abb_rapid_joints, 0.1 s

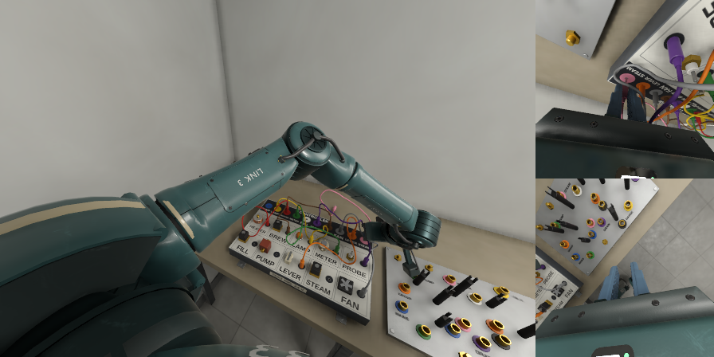R joints 115 61 -112 139 -97 83 -79, 349 -229 187, 24 -10 -97, -40 -92 -1, 22. L joints 97 -2 -127 71 -104 69 -64, 583 45 72, 46 33 -83, -58 82 1, 11. Torso joints 443. Base. Head 40 34. Camera 97 57 539, 63 53 -56, 64 -76 0
T_ROB_R: MoveAbsJ [114.7,60.7,-111.9,139.0,-97.2,83.4,-79.0], vmax, fine, tool0;
T_ROB_R: g_MoveTo 21.7;
T_ROB_L: MoveAbsJ [97.5,-2.1,-127.1,70.9,-104.2,69.3,-64.1], vmax, fine, tool0;
T_ROB_L: g_MoveTo 10.5;
Set_torso [442.6];
Set_base [0.0,0.0,0.0];
Set_head [40.1,34.4];

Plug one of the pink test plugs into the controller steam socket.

T_ROB_R: MoveAbsJ [114.7,60.6,-111.9,138.9,-97.1,83.4,-79.1], vmax, fine, tool0;
T_ROB_L: MoveAbsJ [96.9,-2.2,-127.2,70.5,-104.2,68.9,-64.3], vmax, fine, tool0;
T_ROB_L: g_MoveTo 0.0;
Set_base [0.0,0.1,0.0];
